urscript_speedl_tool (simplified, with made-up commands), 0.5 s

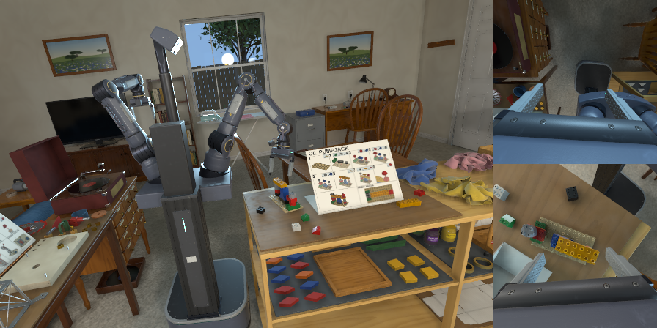R 120 499 1261, -20 96 -20, -72 -1 69, 108. L -654 198 1627, 0 100 0, 100 0 4, 110. Base. Camera 661, -4 33 94, 99 11 0

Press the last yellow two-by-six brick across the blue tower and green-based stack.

right: speedl(in_tool([0.011, -0.003, -0.061, 0.27, -0.31, -1.30]), a=5)
right: rq_move(6)
left: speedl(in_tool([0.000, 0.000, 0.000, 0.00, 0.00, 0.00]), a=5)
left: rq_move(0)
set_base([0.000, 0.000, 0.000])
